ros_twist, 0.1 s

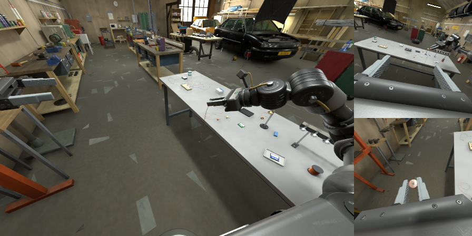R 519 -282 342, 69 56 -47, 63 -78 0, 21. L 557 270 459, 33 -93 -14, -94 -33 0, 110. Base. Camera 131 -21 625, 74 -20 -65, -26 -97 0

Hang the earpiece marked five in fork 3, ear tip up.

right_twist: {linear: {x: -0.002, y: -0.005, z: -0.001}, angular: {x: 0.00, y: 0.00, z: 0.00}}
right_gripper: {position: 0.018}
left_twist: {linear: {x: 0.000, y: 0.000, z: 0.000}, angular: {x: 0.00, y: 0.00, z: 0.00}}
left_gripper: {position: 0.110}
cmd_vel: {linear: {x: 0.163, y: -0.004}, angular: {z: -0.59}}
